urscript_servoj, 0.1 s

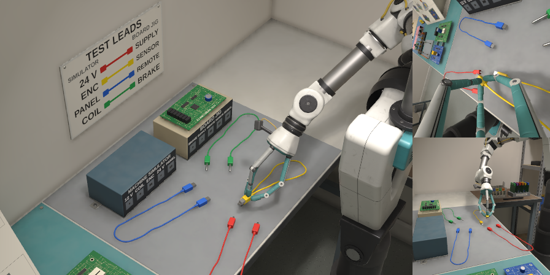R joints 74 68 -124 113 -72 14 -60, 368 -112 67, 17 64 -75, -20 -72 -66, 6, tips 0 -4 196, 12 5 199, -11 5 199. Torso joints 471. Base. Camera -284 1001 1407, 44 -61 -66, -81 -59 1
servoj([1.2966, 1.1850, -2.1706, 1.9696, -1.2495, 0.2478, -1.0542])
rq_move(246)
set_thumb([0.000, -0.004, 0.196])
set_index([0.012, 0.005, 0.199])
set_middle([-0.011, 0.005, 0.199])
set_torso([0.471])
set_base([0.000, 0.000, 0.0000])

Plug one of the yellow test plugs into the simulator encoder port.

servoj([1.3062, 1.1598, -2.2381, 1.9875, -1.2297, 0.0343, -0.8983])
rq_move(226)
set_thumb([0.000, 0.006, 0.192])
set_index([-0.021, -0.006, 0.184])
set_middle([0.022, -0.006, 0.184])
